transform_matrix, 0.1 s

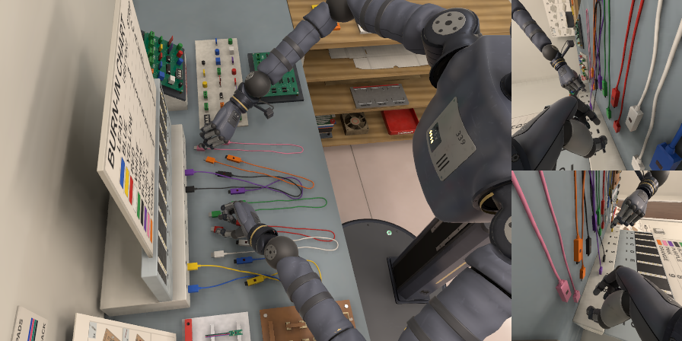R 629 -246 47, 82 -3 -57, 6 100 4, 12, tips 15 28 124, 16 66 126, 6 44 74, -10 40 66, -21 39 59. L 570 19 46, 81 -12 -57, 12 99 -3, 12, tips 15 -28 125, 15 -66 126, 6 -44 74, -10 -40 65, -21 -39 60. Base. Camera 513 449 992, -3 -53 -85, -100 2 2
right matrix: -0.571 0.057 0.819 0.629 0.063 0.998 -0.025 -0.246 -0.819 0.037 -0.573 0.047; gripper: 0.012; thumb: 0.015 0.028 0.124; index: 0.016 0.066 0.126; middle: 0.006 0.044 0.074; ring: -0.010 0.040 0.066; little: -0.021 0.039 0.059
left matrix: -0.572 0.125 0.811 0.570 0.047 0.992 -0.119 0.019 -0.819 -0.030 -0.573 0.046; gripper: 0.012; thumb: 0.015 -0.028 0.125; index: 0.015 -0.066 0.126; middle: 0.006 -0.044 0.074; ring: -0.010 -0.040 0.065; little: -0.021 -0.039 0.060
base: 0.000 0.000 0.000

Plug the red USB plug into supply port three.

right matrix: -0.571 0.057 0.819 0.629 0.063 0.998 -0.026 -0.245 -0.819 0.037 -0.573 0.044
left matrix: -0.572 0.124 0.811 0.571 0.046 0.992 -0.120 0.019 -0.819 -0.031 -0.573 0.043; gripper: 0.011; index: 0.015 -0.065 0.125
